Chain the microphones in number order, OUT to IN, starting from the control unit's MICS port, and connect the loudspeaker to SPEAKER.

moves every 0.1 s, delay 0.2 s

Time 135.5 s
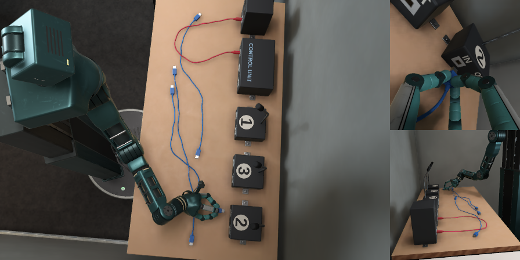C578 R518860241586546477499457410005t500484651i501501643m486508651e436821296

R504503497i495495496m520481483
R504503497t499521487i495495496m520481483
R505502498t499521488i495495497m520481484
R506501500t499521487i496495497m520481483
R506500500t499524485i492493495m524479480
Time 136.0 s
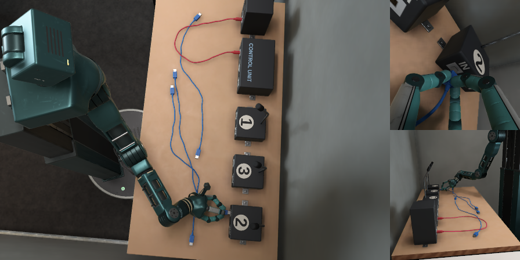C578 R523861240587544477499457410005t500484651i501501643m486508651e439819293

Rt499526483i489491492m527477476
Rt499529480i486489488m530476472
Rt499529480i486489488m530476472
Rt499529480i486490488m530476472
Rt499528480i486490488m530476472
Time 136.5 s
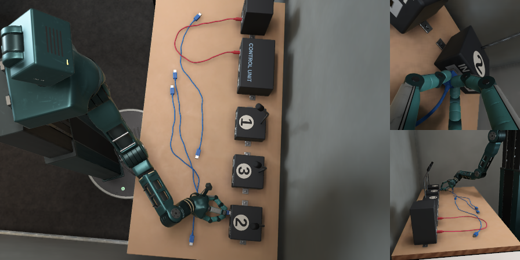C578 R525861240587544477499457410005t500484650i501501644m486508650e440819292

R504500499t499529480i486490488m530476472
R507500499t499529480i486490488m530476472
R512500499t499528480i487490488m530476472
R516500499t499528481i487490489m530476472
R517500499t499528481i487490489m530476472
R516500498t500526484i482490485m532481473
R517500498
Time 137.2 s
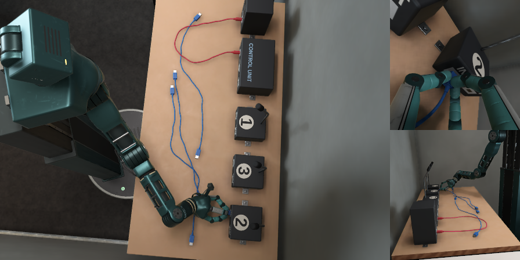C578 R527861240587545477499457410004t500484650i501500643m486508650e442818291

R515500498
R509501499499499499500
R502501500
R500501500
R499501500
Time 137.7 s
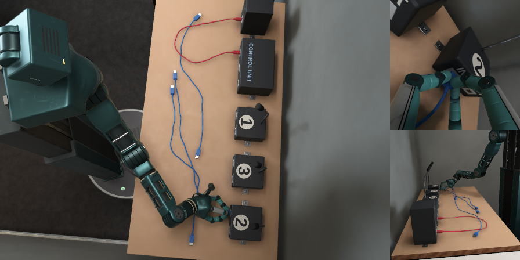C578 R527860240586545478499457410004t500484650i500500642m487508650e442817291

R499501500
hold
Rt500521488i487492490m527484480
Rt500518490i490494493m523487484
Rt500515493i491495494m519489488
Rt500505498i497498498m507496497
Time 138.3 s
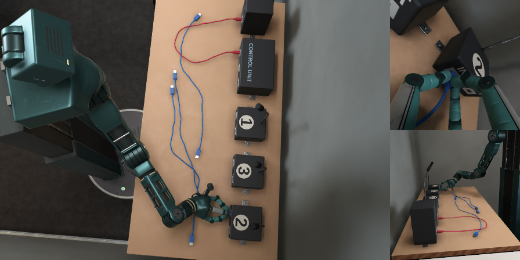C578 R526860240587544478499457410005t500484650i501500643m486508650e441818292

R501501500t500500499i500500499m500500499
Rt500499500i501501500m499500500
Rt500499499i502501500m499500499
R497501500t500498500i503502501m499501500
R492500501t500494500i508505503m495503500
R487494501t500492501i514508506m493504501
R484487501t500494501i515509506
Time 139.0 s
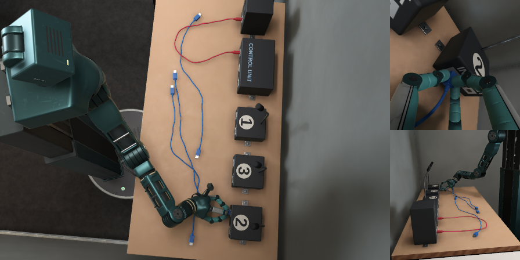C578 R526861240587544478499457410010t500481651i503501643m484509651e441818292

R484482501t500498501i512507505m497502501
R486481501i508505503
R493487501t500500501i505503502
Rm499500501
Ri502501501
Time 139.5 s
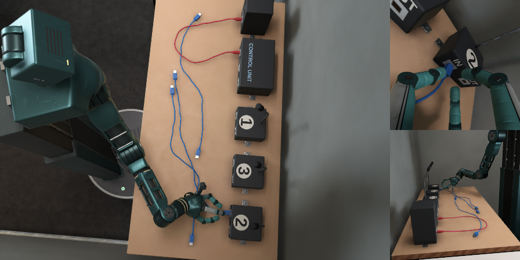C578 R518854240587545478499457410033t500474652i520511651m478513652e436821295

hold
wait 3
R500500501 B500500499
B500500498
R501500501 B500500496
R501500502 B500500494
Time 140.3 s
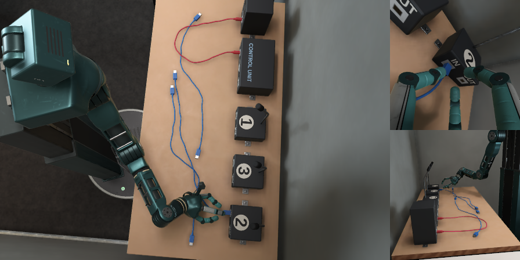C578 R518853240587544478499457410036t500473653i523513652m477513653e436821295

R502500502 B500500493
R502500504500499500500 B500500492
R504500505500498500500 B500500491
R504500507 B500500490
R505500507500498500500 B500500489
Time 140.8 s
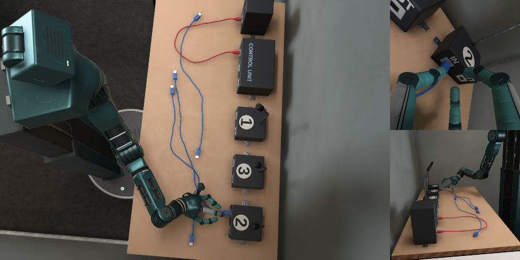C578 R517853239586544476498457410036t500473653i523513652m477513653e436821295

R505500508500498500500 B500500488
R506500509500498499500 B500500487
R506500510500498499500 B500500486
R507500511500497500500 B500500484
R508500511500497500500 B500500483
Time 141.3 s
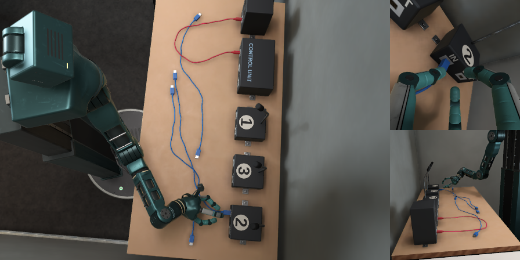C578 R517853238586544476497457410036t500473653i523513652m477513653e435821295

R508500512500497500500 B500500482
R509500513500497500500 B500500482
R510500514500496500500 B500500481
R511500515500496500500 B500500480
R511500515500496500500 B500500479
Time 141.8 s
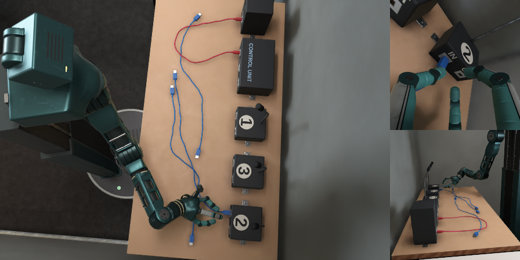C578 R516853237586544475496457410036t500473653i523513652m477513653e435822294

R511499516500496500500 B500500478
R511499516500496500500 B500500477
R511500517500496500500 B500500477
R512500518500495500500 B500500476
R513500519500495500500 B500500476
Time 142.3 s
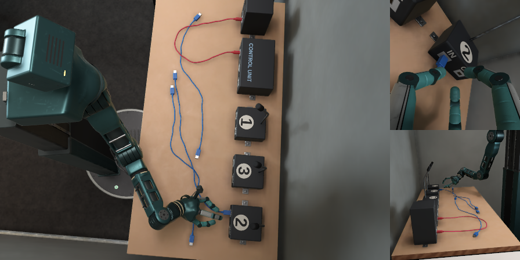C578 R515853236586544474496456410036t500473653i523513652m477513653e434822294

R514500519500495500500 B500500475
R513500519501495500500 B500500475
R514500520500495500500 B500500474
R514500520500495500500 B500500474
R515500520500495500500 B500500474
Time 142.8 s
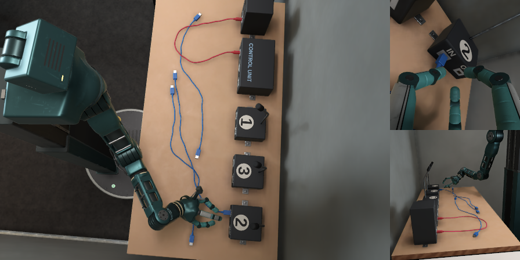C578 R515853236586544474495457410036t500473653i523513652m477513653e434823293

R515500521500495500500 B500500474
R514500521500494500500 B500500474
R514500521500494500500 B500500474
R515500521500495499500 B500500474
R515500521500495499500 B500500473
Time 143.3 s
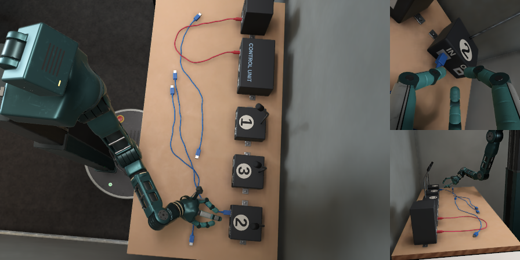C578 R515853235586544474495456410036t500473653i523513652m477513653e433823293

R514500521500494500500 B500500473
R514499521500494500500 B500500474
R515500521500495500500 B500500474
R515500521500495500500 B500500474
R515500521500495500500 B500500475
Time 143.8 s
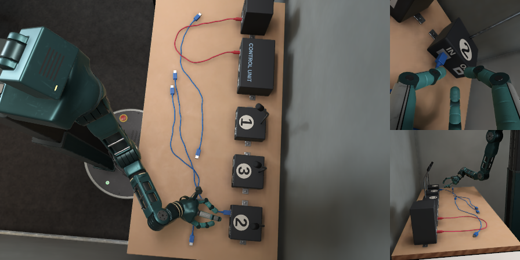C578 R514853235586544474495456410036t500473653i523513652m477513653e433824292

R514500521501495500500 B500500476
R514500521500494500500 B500500476
R514500520500494500500 B500500476
R514500519500495500500 B500500477
R513500519500495500500 B500500478
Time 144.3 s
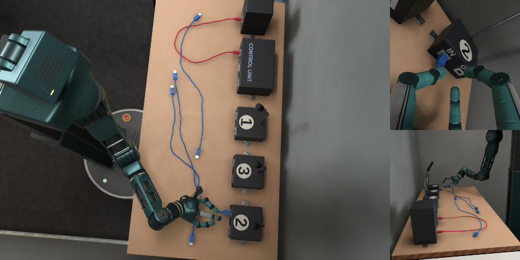C578 R515853236586544474495457410036t500473653i523513652m477513653e432824292

R513500518500495500500 B500500479
R513500518500496500500 B500500479
R512499517500496500500 B500500480
R511500517500496500500 B500500481
R511500516500496500500 B500500482
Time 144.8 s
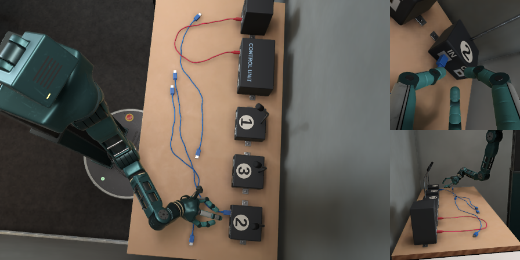C578 R515853236586544474496456410036t500473653i523513652m477513653e431825292

R511500516500496500500 B500500482
R510500514500496499500 B500500483
R510500514500496499500 B500500485
R509500513500496500500 B500500486
R509500513500497500500 B500500487
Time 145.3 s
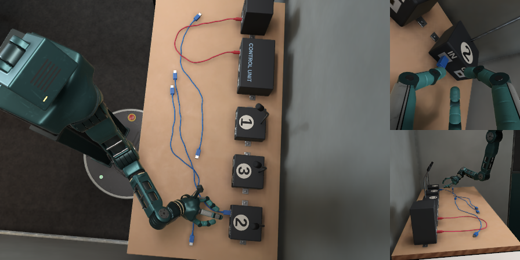C578 R516853237586544475496456410036t500473653i523513652m477513653e431825292

R508500512501497500500 B500500488
R508500511501497500500 B500500490
R507500510500497500500 B500500490
R506500508 B500500492
R505500508500498500500 B500500493
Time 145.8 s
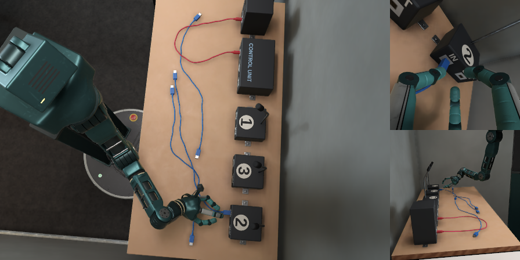C578 R517853238587544476497457410036t500473653i523513652m477513653e431825291

R505500507500498500500 B500500494
R504500506500498500500 B500500495
R503500505 B500500497
R503500505500499500500 B500500498
R503500504500499500500
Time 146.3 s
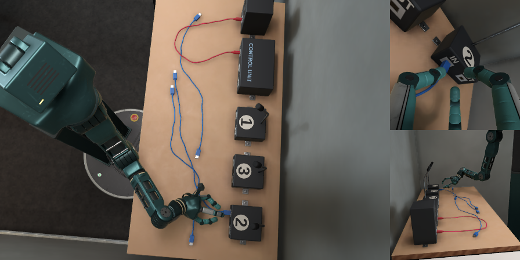C578 R517853239587544477498457410036t500473653i523513652m477513653e430825291

R502499502
R501499502
hold
hold
hold
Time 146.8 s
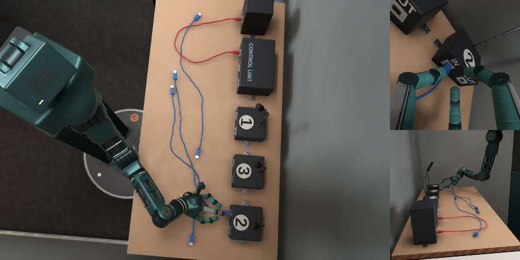C578 R518853240587544478499457410036t500473653i523513652m477513653e431825292

R505496511500497500500
R511492522500494500500
R517488534499491501500
R520486540499488501500
R518486545500487501500
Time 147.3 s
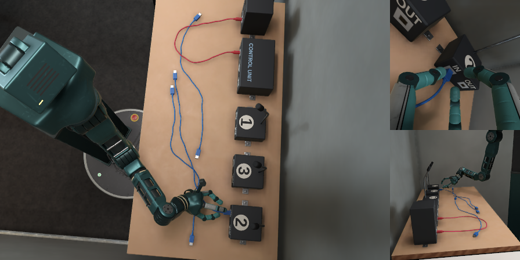C578 R520852245588544481502457410036t500474653i523513652m477513653e431825293

R514487546500486501500
R505490549500486501500
R496493550499486500500
R488498549499486500500
R484500548500486501500
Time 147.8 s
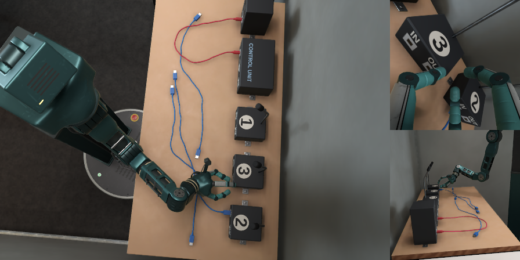C578 R528845268589546500523456413036t500474653i523513652m477513653e434826296

R482500548500486501500
R482500548500487501500
R482501547500487500500
R483501547500486501500
R482501547499486501500
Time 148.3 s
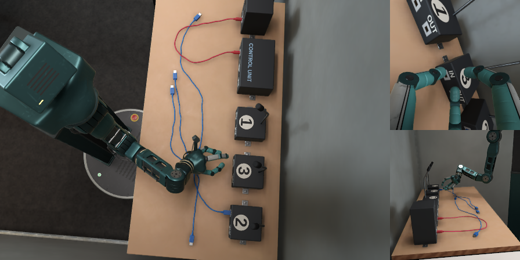C578 R520845294586547521543455422036t500474653i523513652m477513653e427828305

R482501548499486501500
R482501548500486501500
R483500548500486501500
R482500547500486501500
R482501547500486501500
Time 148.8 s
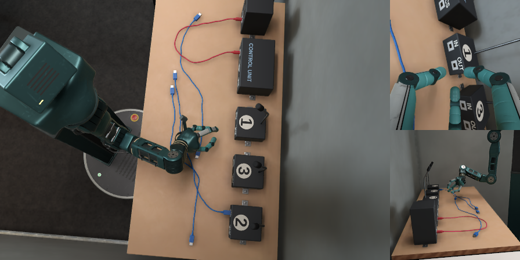C578 R511845319578549540561455435036t500474653i523513652m477513653e420829310

R480503546500486501500
R477505544500487500500
R472508541500487500500
R468511538500486501500
R465513534499486501500
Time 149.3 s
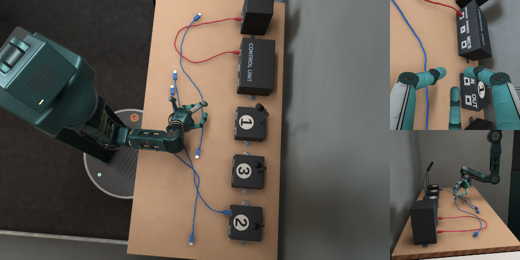C578 R501846344565550556576456452036t500474653i523513652m477513653e414829312

R464515532499486501500
R464515532500486501500
R464515532500486501500
R466515530500487501500
R470516527500489501500
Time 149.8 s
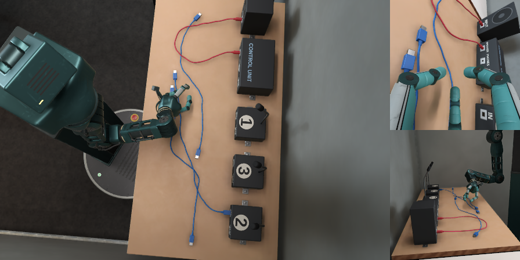C578 R483853363549552570586456472036t500474653i523513652m477513653e405828310

R480515522500491501500
R490514516500493501500
R497509508
hold
hold
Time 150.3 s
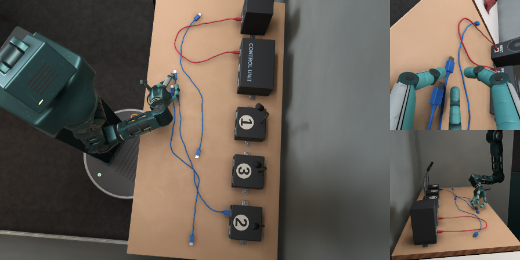C578 R470861376535553577590458488036t500474653i523513652m477513653e404827307

hold
hold
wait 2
R501499500
hold
hold
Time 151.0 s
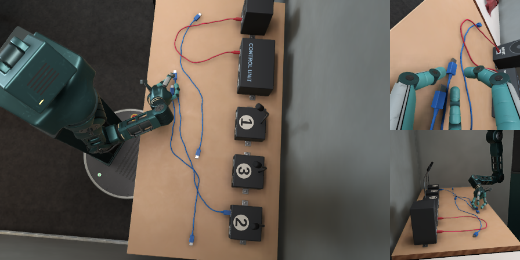C578 R470862377535553578590458489036t500474653i523513652m477513653e404827307

hold
R503501505500496500500t500502499i499499499m502499499
R507502511500493500500t500506498i493496498m508496497
R510503515500490500500t500502500i499499500m502499500
R509505516499489500500t500505499i494496498m507496498
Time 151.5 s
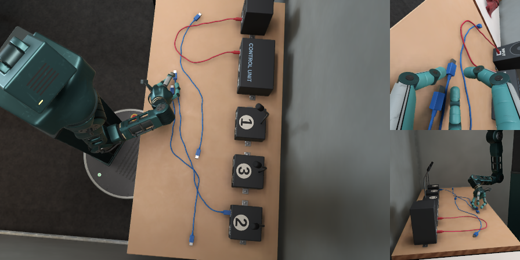C578 R471862378532553579590458492034t500475652i522513652m478513652e405828307

R507509513499492500500t500498501i502501501m498501501
R503512508t500501501i500500501m500500501
R501511504t500505501i497498502m503498502
R500507502i496498501m503498501
Rt500508496i489494495m511494495
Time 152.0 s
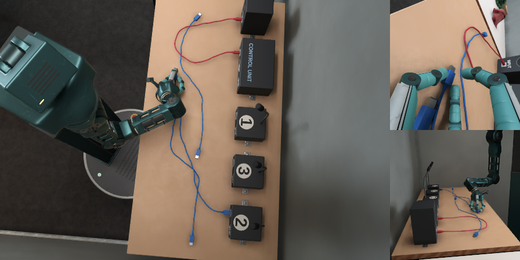C578 R474866384522553582591458503027t500478652i519511652m481511652e416829311

R500502500500500500500t500517490i478487485m523487485
Rt500527483i469482474m533481473
Rt500522487i481489485m527484480
Rt500516492i495497498m521488487
Rt500519489i494496497m524486483
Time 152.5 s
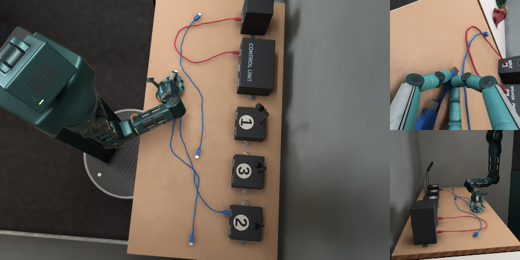C578 R474867385522553582590457503005t500484651i501501642m486508651e417829311

Rt500521488i492495496m526484481
R500501500t500524485i489493492m529482477
R500500500t500528482i484491488m534480471
R500492500500501500500m533480471
R500483499500504500500m533480472
R503477495500509500500t500523486i490494493m528483478
R507477489500513500500t500519489i494496497m524485483
R512481482501516499500m524484483
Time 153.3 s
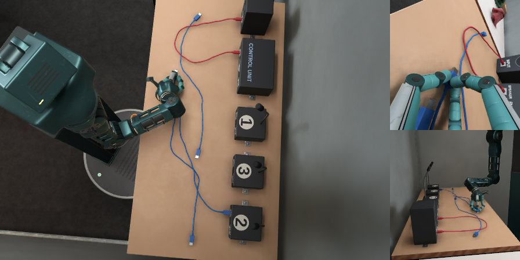C578 R474864384524553581591458501004t500484651i500500642m486508651e416829311

R515486477501518499500m524484483
R517491475500519499500m524484482
R518493474500520499500m524484482
R518496474500520499500i494496496m524484482
R518498474501519500500i494496496m524483482
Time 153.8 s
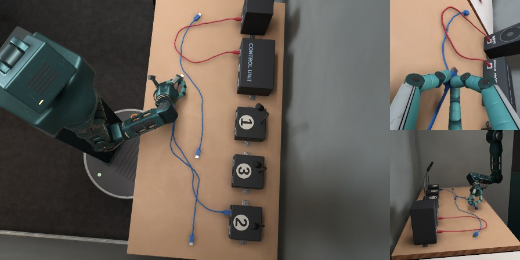C578 R480855375546553571587457476005t500484651i500500643m486508651e408828308

R518499474501519500500i494496496m524483482
R519499474500519499500m523483482
R519500473500519499500m523483482
R519500474500519499500m523483482
R519500474500519499500m523483482
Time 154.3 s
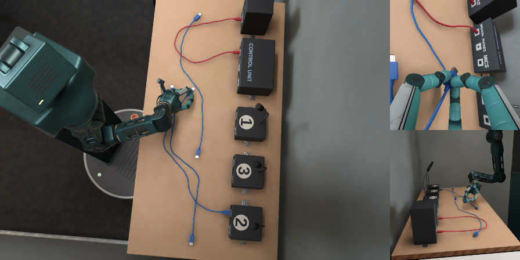C578 R491854361568552552573457447005t500484651i500500643m486508651e400827308

R519500474500519499500m523482482
R519500474500519500500m523482482
R519500474500520500500t499520489i494496497m523482482
R519501474500520499500t499520489i494496497m523482482
R519502474500519499500t499521488i493495495m525481480
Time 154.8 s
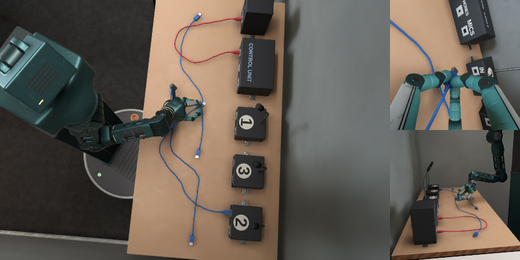C578 R501854346582551527551456426005t500484651i500500643m486508651e398826309

R519503475500519499500t499520488m524481481
R520504475500519499500i494496496m523482482
R519506477500518499500t499521487i493495495m524481480
R518507481500516500500t499521488i494495496m523481481
R515509488500513500500t499520489i495496497m523481482
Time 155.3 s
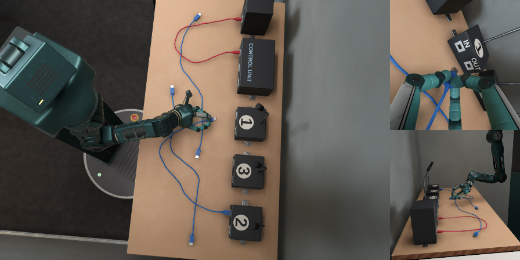C578 R511855332587550497523456413005t500484651i500500643m486508651e400827309

R512510494500510500500t499520489i495496497m523481482
R507507498t499520489i495496497m523481482
R503503500t499520488i495496497m523481482
Rt499520488i495496497m523481482
Rt499520488i495496497m523481482
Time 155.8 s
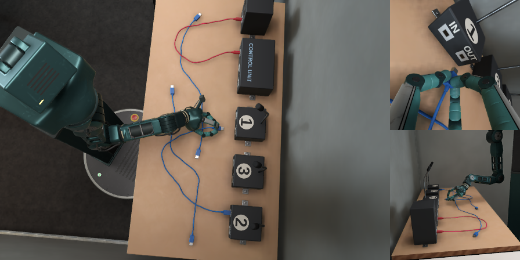C578 R518860325584550480504456410005t500484651i500500643m486508651e405828309

Rt499520488i495496497m523481481
Rt499520488i495496497m523481481
R506499499500500499500t499521488i495496497m523480481
R516498498500500498500t499521488i495496497m523480481
R523498498501500497500t499521488i496496497m523480481
R524499498t499521488i496496498m523480482
R519501497500500498500t499521488i496496498m523480482
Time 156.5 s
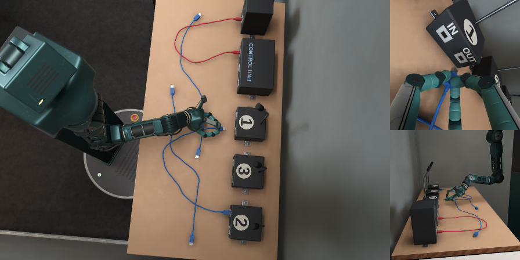C578 R521859325585549480504456410005t500484651i501500643m486508651e408828310

R512502497500500499500t499521488i496496498m523480481
R506503496t499521488i496496498m523480481
R504503496t499521488i496496498m523480481
R504503498t499521488i496496498m523480481
R506501500t499521488i496496498m523480481
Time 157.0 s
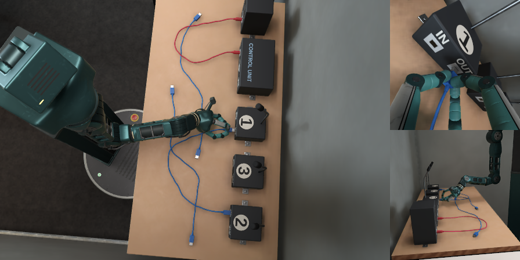C578 R529860324586546480502457410005t500484651i501500643m486508651e415829311

R506499500t499521488i496496498m522480481
Rt499524485i492494494m526478477
Rt499527483i489492491m529477474
Rt499529480i486491488m532475470
R503500500t499529480i486491488m532475470
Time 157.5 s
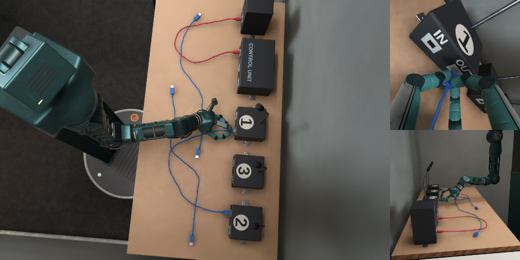C578 R531860323586547480503457410005t500484651i501501643m486508651e416829311

Rt499529481i486491489m531475470
Rt499529481i486491489m531475470
Rt499529481i487491489m531475470
R503500500t499529481i487491489m531475470
R506500499t499529481i487491489m531475470
R510499499t499529481i487491489m531475470
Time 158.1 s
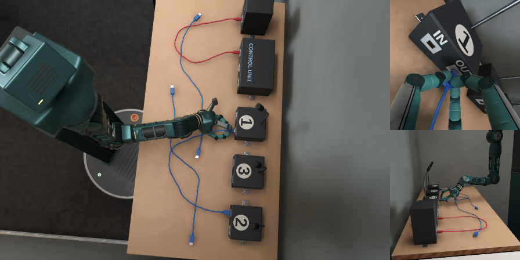C578 R531860323586547480503457410004t500484651i501500643m486508651e417829311

R514499499t499529480i487491489m531475470
R516499499t499529480i487491489m531475470
R517499499t499529481i487491490m531475471
R516499499t500527483i483490486m534481472
hold
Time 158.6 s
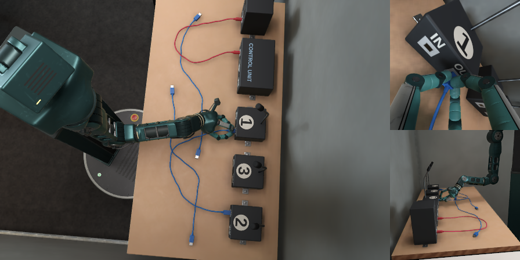C578 R533860323586548480503457410004t500485650i500500642m486508650e419829312

R512499499
R504499499
R500500500
R498500500
R498500500
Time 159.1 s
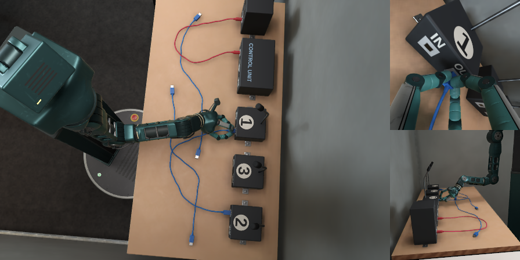C578 R533860323586547480503457410004t500485650i501500643m486508651e419829312

Rt500525485i484491487m532482475
Rt500522487i487493490m529484478
Rt500519489i490494493m525485482
Ri491495493
Rt500510495i495497496m513492492
R500500500t500501500i499500500m501500500
Rt500499500i501500500m499500500
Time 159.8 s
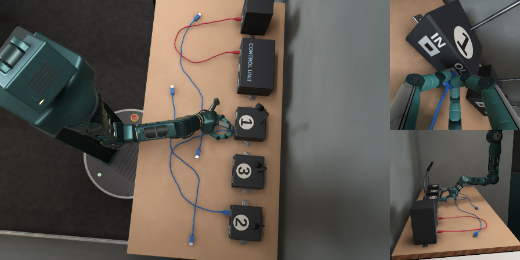C578 R533860323586546480502457410005t500484651i501500643m486508651e418829312

Rt500499499i502501500
R498500500t500499499i503501500m499501499
R495500500t500498499i503502500m498501499
R488495501t500497500i503502501m497502500
R482487501t500497500
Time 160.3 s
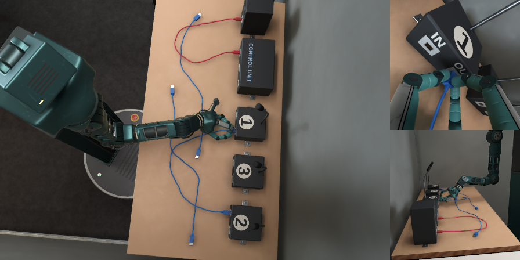C578 R532860323586547480502457410010t500481651i502501643m484509651e418829312

R480483501500504500500t500498501i507504504
R481486499500512501500t500498501i511506506m498501501
R483491498501517501500i512507506m498501501
R485495497501519500500t500498501i510506505m498501501
R486499496501520500500i507504503
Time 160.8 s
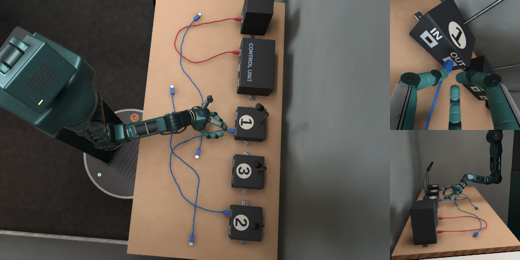C578 R523855323583547471493457410022t500477652i512507648m481511652e411828310

R486501495501520500500
R486502495501520501500
R485503495501520501500
R486504495501520501500
R486504494501520501500i501501500
